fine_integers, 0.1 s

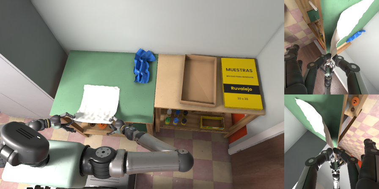R 363 -139 915, 44 73 -52, -78 2 -63, 0, tips 0 -5 146, 23 88 140, 0 10 148, -23 88 140. L 362 129 913, 43 -73 -52, 78 1 63, 0, tips 0 9 146, 23 -88 140, 0 -7 149, -23 -88 140. Base. Camera 1 -467 2150, 42 10 -90, 10 -99 -6
36340,-13906,91499,-17040,12704,1188,0,0,-510,14569,2303,8822,14007,0,954,14795,-2303,8791,13984,36234,12880,91255,17090,12628,-1191,0,0,858,14561,2303,-8783,13956,0,-714,14870,-2303,-8762,13998,0,0,0

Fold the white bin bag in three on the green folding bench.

36748,-13942,94786,-17259,13614,2857,56,0,290,14169,2303,8622,14107,0,-446,14195,-2303,8391,14184,36621,13007,94545,17209,13627,-2880,44,0,59,14262,2303,-8383,14156,0,786,14170,-2303,-8462,14198,-7,7,0
